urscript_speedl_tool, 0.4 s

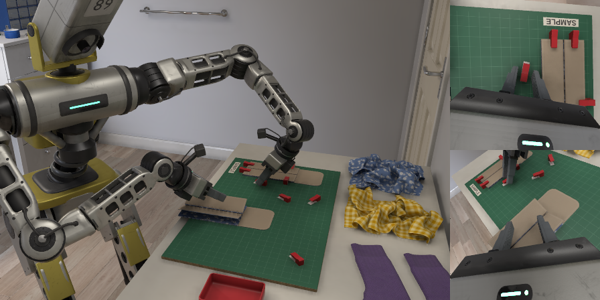R -27 566 1029, 63 60 49, 61 0 -79, 49. L 117 609 1195, -44 86 27, 52 0 85, 30. Base. Camera 638, 0 39 92, 100 0 0

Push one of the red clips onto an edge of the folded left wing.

speedl(in_tool([0.000, 0.000, 0.000, 0.00, 0.00, 0.00]), a=5) # right
rq_move(141) # right
speedl(in_tool([0.001, 0.000, -0.001, 0.00, 0.00, 0.00]), a=5) # left
rq_move(255) # left
set_base([0.000, 0.000, 0.000])
